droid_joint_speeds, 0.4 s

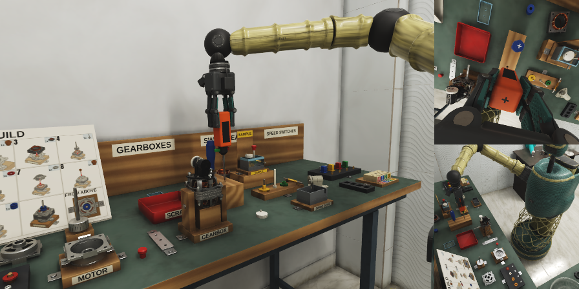R joints 127 42 62 94 117 87 55, 768 -232 265, -1 0 -100, -18 -98 0, 42. Torso joints 508. Base. Camera 156 366 315, 72 -68 -14, -69 -72 -3

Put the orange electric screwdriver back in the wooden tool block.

[-0.08, 0.02, -0.06, 0.08, -0.07, -0.13, 0.03, 0.71, 0.000, 0.000, 0.000, 0.000]
